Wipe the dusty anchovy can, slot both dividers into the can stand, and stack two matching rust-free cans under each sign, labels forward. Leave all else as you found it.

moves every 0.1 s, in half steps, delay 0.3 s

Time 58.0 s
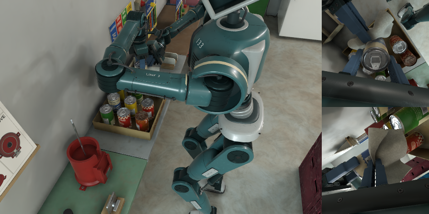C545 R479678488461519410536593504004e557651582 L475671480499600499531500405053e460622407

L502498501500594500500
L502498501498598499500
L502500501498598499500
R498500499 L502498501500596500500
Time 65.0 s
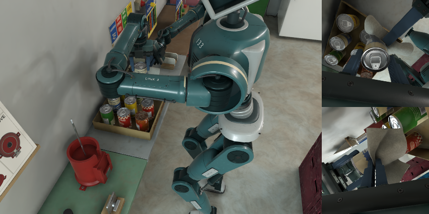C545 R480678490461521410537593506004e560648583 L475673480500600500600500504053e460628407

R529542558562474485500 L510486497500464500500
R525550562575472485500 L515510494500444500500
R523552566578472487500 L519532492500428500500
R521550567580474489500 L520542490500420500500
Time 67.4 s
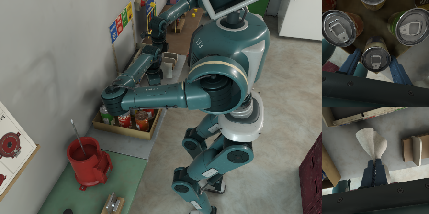C545 R494701527500600500527500596004e544639582 L487705476500600500475500597061e461645405

R500500503
hold
hold
hold
hold
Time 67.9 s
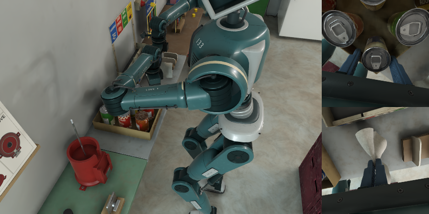C545 R494700528500600500527500596004e544639582 L487705476500600500475500597061e461645405

hold
R499514494 L500486500
R497530488 L500468500
R493540479 L501446496
R492546471 L500432487
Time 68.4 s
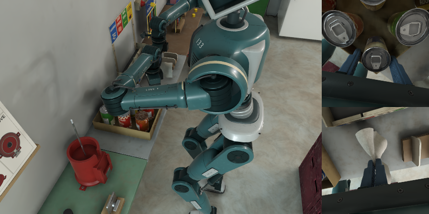C545 R494701528500600500527500596004e544640582 L487705476500600500475500597061e461645405

R489542461 L494436462500502500500
R488538453 L489446436
R486532449 L486458413500502500500
R486530449 L484464399500504500500
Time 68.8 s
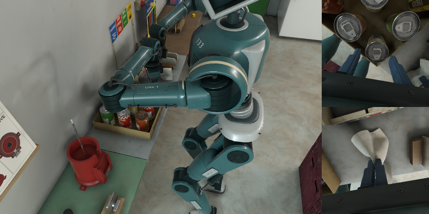C545 R492710522500600500527500596004e537645579 L487692474500600500475500597061e460638401

R488522457 L484468394498504499500
R492514468500500500522 L484466394498504499500
R495506484 L484466394
R499502494 L484468394498502499500
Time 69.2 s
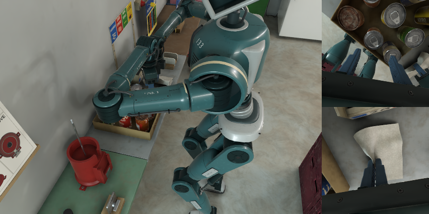C545 R489717511500600500527500596004e528651573 L484683454499600501477499597061e461633379

L482468392498504499500
R500500500 L482466392
L483466395500504500500
L483468395
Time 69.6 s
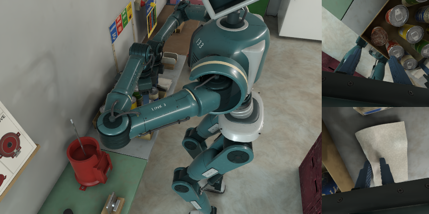C545 R488719508500600500527500596026e526652572 L480676430500600500480500598061e473630353

L483470401497502500500
L487474416497502500500
L489482439498502499500
L493488459498502499500
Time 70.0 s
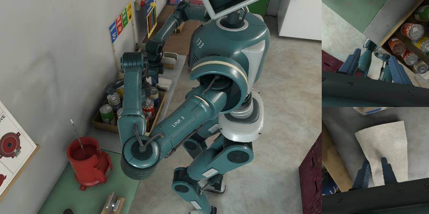C545 R488719508500600500527500596026e526652572 L476668407500600501482499598061e493629333

L496494479
hold
hold
hold
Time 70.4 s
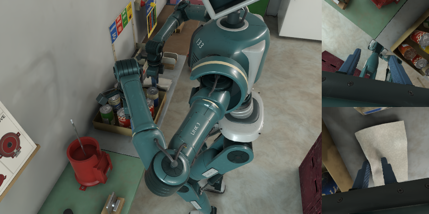C545 R488718508500600500527500596026e526652572 L475664395500600500484500599061e502628327

R500484500
R500464500
R502442501
R504428505
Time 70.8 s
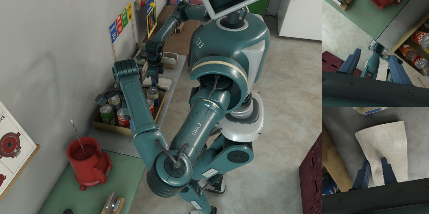C545 R488718508500600500527500596026e526651572 L474664395500600500484500599061e502628327

R510438526
R519456550
R530478579
R538496601
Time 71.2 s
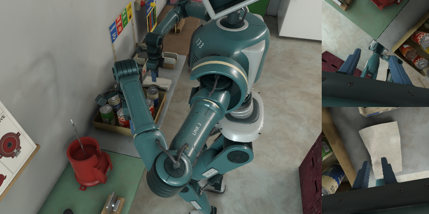C545 R489705509499600500527500596026e528645575 L474664395500600500484500599061e502628327

R541504607
R542504606
R538504598
R535504588
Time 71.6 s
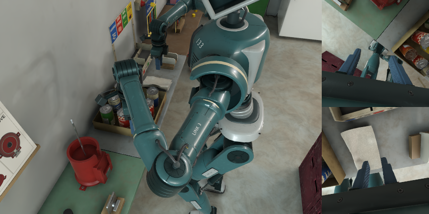C545 R496701528500600500527500596026e550639584 L474664395500600500484500599061e502628327

R527502566500502500500
R515502542
R507502521
R502500507
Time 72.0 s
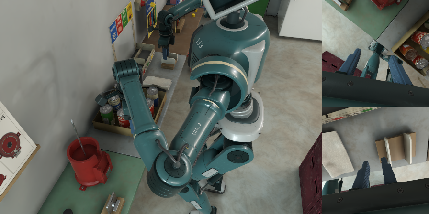C545 R504702548500600500527500596026e569634585 L474664395500600500484500599061e502628327

hold
hold
R498512499
R498528499
